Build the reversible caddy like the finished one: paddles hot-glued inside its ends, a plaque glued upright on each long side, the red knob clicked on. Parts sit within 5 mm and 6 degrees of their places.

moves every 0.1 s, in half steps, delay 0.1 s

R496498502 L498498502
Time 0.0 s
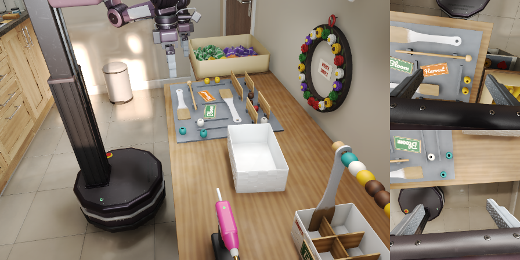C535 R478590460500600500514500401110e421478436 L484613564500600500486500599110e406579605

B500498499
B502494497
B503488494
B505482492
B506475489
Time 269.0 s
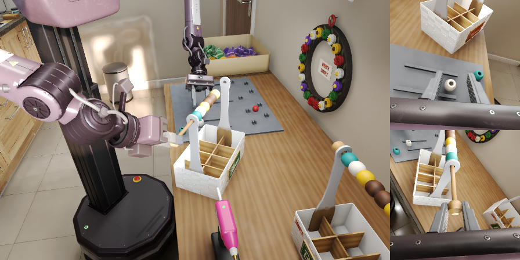C535 R485600376559562552581455462024e376522361 L500650492499561421400493496042e495535573

L498534510508518484500e500518488
L496514504504508494500e500508494
hold
hold
hold
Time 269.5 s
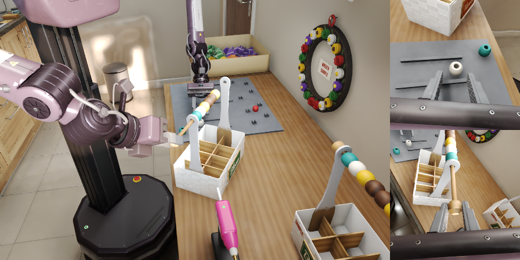C535 R485600376559562552581455462024e376522361 L500655493496564424400500505042e495538571

hold
hold
L498498500
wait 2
L498502494
L496508488
L494514480
L494518474
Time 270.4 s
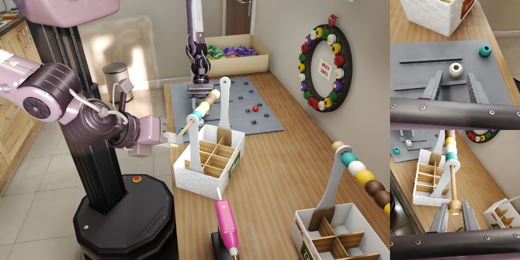C535 R485600376559562552581455462024e376522361 L499656491496564424400500505042e495540569

L496518476
L496518480
L498512486
L500506492
L498502496
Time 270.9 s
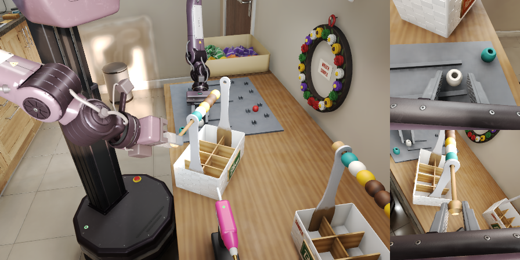C535 R485600376559562552581455462024e376522361 L499661486496564424400500505042e496544565

hold
hold
L500498502500500500481
hold
hold
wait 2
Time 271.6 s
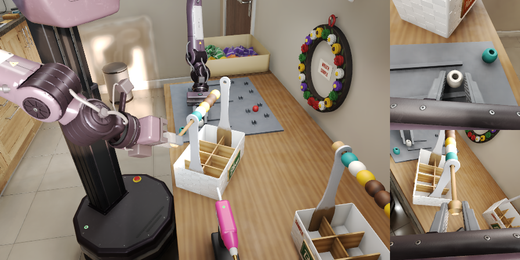C535 R485600376559562552581455462024e376522361 L499661485496564424400500505027e496544565

hold
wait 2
L498492500
L496480498498496502500
L496456488492484512500
L494434474486472522500
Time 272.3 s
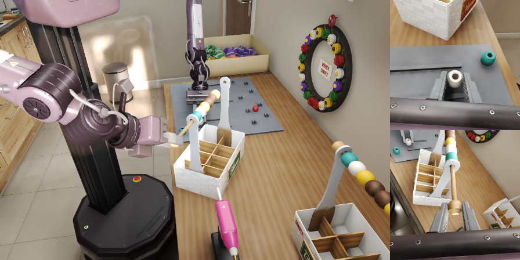C535 R485600376559562552581455462024e376522361 L499656484498562422400495499027e495542568

L491414458478460536500
L491398442469450550500
L493396434465446558500
L497396430463448563500e492504508
L503398432461450565500e496508500
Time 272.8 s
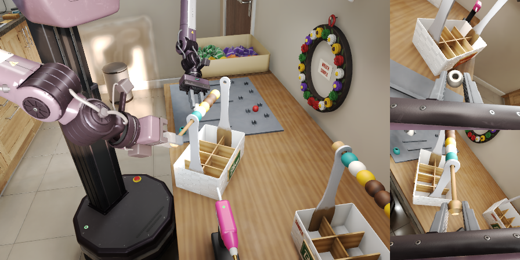C535 R485600376559562552581455462024e376522361 L497629468512541410424445465027e492539575

L509402434461452567500
L513408436461454567500
L521414436461456567500
L529424440459462565500
L535436448461468559500
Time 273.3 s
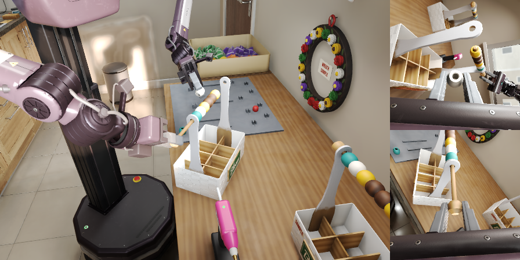C535 R485600376559562552581455462024e376522361 L502605449532520408490404476027e491544572

R498498502 L532454464471476544500
L522472480480486528500
L510486492488494512500
L502494500496498502500
hold
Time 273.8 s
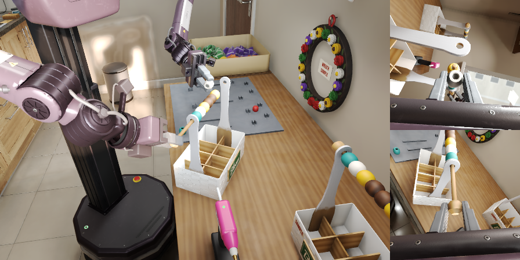C535 R485600376559562552581455462024e376522361 L508597443540513409516401493027e490548569

hold
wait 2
L504502500
L512502496
L520504490e512500484
L526506488500500502500
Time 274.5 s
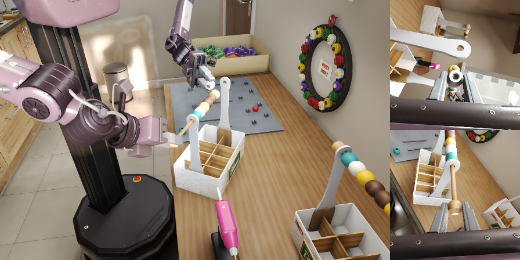C535 R485600376559562552581455462024e376522361 L510598442540513409515401493027e491548567

L526506488
L520504488
R500498506 L508502488
R500498510 L500500490
R502496514 L496498490
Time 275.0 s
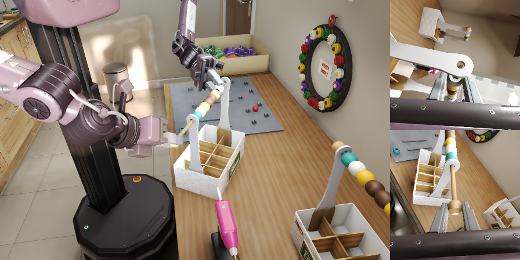C535 R485600377559562552581455462024e376522361 L515600438540514409516402492027e493549564

R504496514 L494498490
R504498512 L494498494
R502498510 L496500496
hold
hold
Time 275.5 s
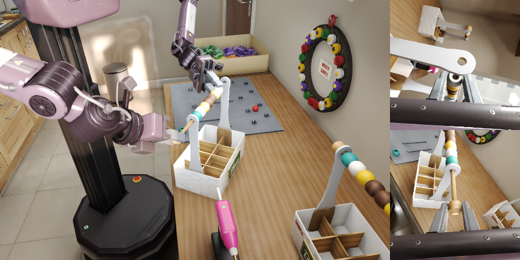C535 R486600379559562552581455462024e376523361 L514600436540514409516402492027e493551563

L498498502
hold
L498498502498500500511
hold
hold
hold
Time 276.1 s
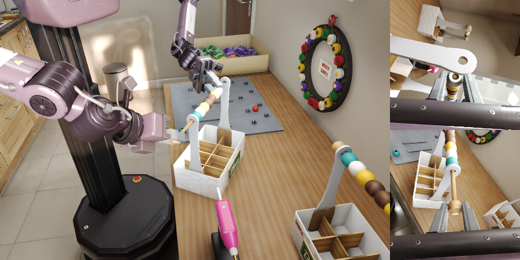C535 R486600379559562552581455462024e376523361 L514600436540513409516402493038e492551562

R498498502 L498498504
L494498508
L486498514502500498500
L474498528504500494500
L465504542506504488504
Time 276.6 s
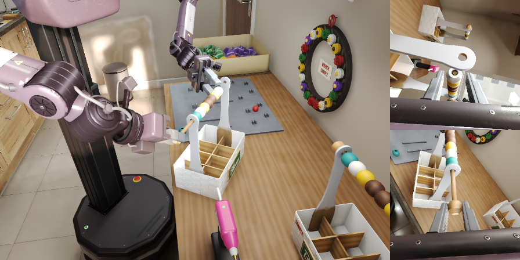C535 R486600379559562552581455462024e376523361 L511599439540514409514401492038e492550565

L459518563512510472500
L457530579517514456500
L461544591521518448500
L469554596525520444500
L477562598531516444500
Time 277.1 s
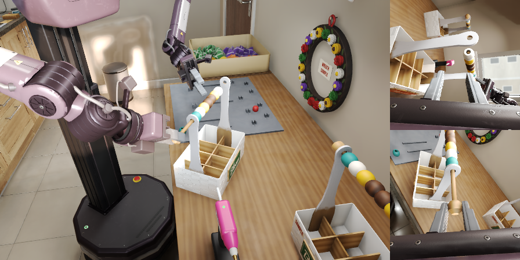C535 R486600379559562552581455462024e376523361 L501609461533515407472408475042e488544575

L481568598537512443500e494480520
L479574592545508445500
L475580584551504449500
L467584568555502453500
L461586553555502457500
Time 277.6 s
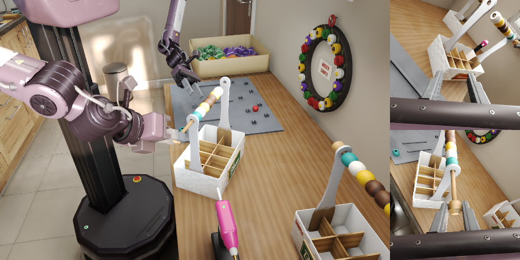C535 R486600379559562552581455462024e377523361 L494631485540538416431452445042e485542579

L454584523551502463500
L450578497546504469500
L446568473536504478500e483570448
L447558461526504484500
L461540463518504490500
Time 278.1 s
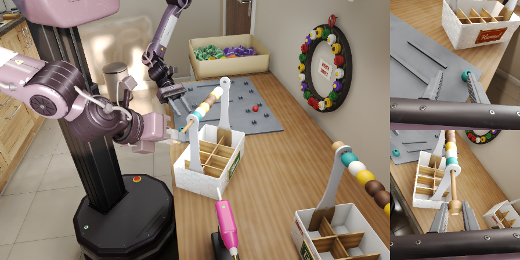C535 R486600379559562552581455462024e377523361 L481652483549555433422495438042e479560568

L474524472510504494500
L486512488
hold
L500498502
hold
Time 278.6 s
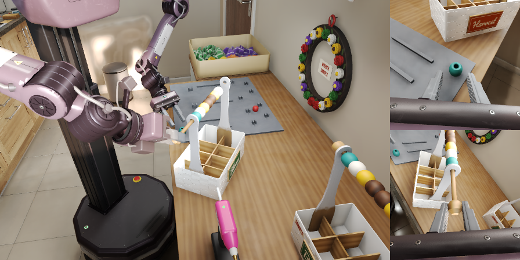C535 R486600379559562552581455462024e377523361 L477655479550557435421500439042e477564565

L500500500
L502504496
L506508490
L510512486
L514516482502500500500
